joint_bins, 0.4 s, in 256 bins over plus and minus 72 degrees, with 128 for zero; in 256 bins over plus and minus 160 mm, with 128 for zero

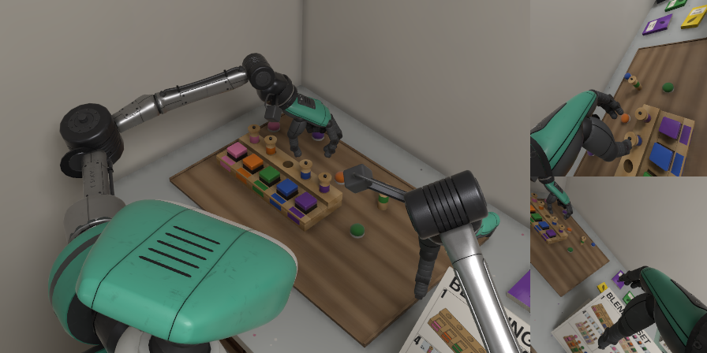R joints 144 49 -73 108 -74 96 -138, 417 -112 360, 0 -1 -100, 91 42 0, 96, tips 15 -12 123, 21 106 124, 4 106 125, -13 107 122, -28 104 102. L joints 134 74 -109 92 107 -62 -14, 584 361 128, 1 -1 -100, -87 50 -1, 46, tips 15 -16 124, 24 -77 125, 7 -78 125, -10 -39 64, -22 -40 58. Torso joints 141. Base. Camera -60 -443 1009, 40 61 -68, 83 -56 -2

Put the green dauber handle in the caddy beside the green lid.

128 128 128 129 128 128 128 255 128 128 128 128 128 128 128 128 128 128 128 128 128 128 128 120 101 126 114 128 139 140 125 128 129 128 128 128 128 128 128 128 128 128 129 129 129 128 129 128 128 128
